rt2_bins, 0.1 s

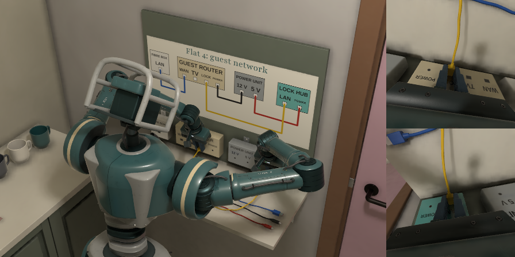R 498 -268 82, 35 0 -94, -2 100 -1, 15. L 500 54 83, 32 0 -95, 1 100 0, 15. Base. Camera -885 -794 1284, 70 44 -56, 52 -85 -2

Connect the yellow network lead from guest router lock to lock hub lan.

0 128 128 129 127 128 128 195 128 128 129 128 128 128 193 128 128 128
